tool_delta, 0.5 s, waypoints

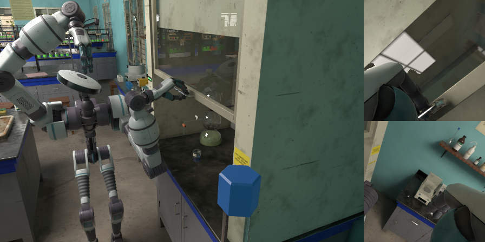R -425 213 1218, 0 100 0, 38 0 -92, 119, tips 21 -14 152, 30 130 154, 6 130 155. L 9 371 1313, 76 45 46, -42 89 -16, 5, tips 22 -44 153, 30 -68 156, 6 -70 155. Camera 918, 0 37 93, 100 0 0

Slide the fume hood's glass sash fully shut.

R500500500 L505568534500500500495t504465484i499525488m501513493
